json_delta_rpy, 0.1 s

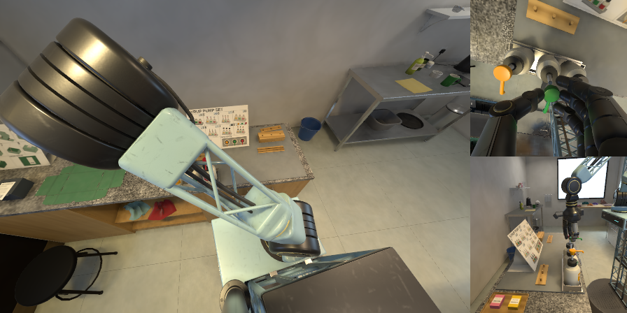R 531 329 265, -7 -7 -100, 11 -99 6, 26, tips 0 -19 176, 30 21 177, 0 30 179, -30 21 178. Base. Camera 10 185 940, 56 -15 -81, -26 -97 0

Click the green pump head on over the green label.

{"arm": {"position": {"x": 0.6, "y": 0.1, "z": -3.1}, "grip": 0.08}}
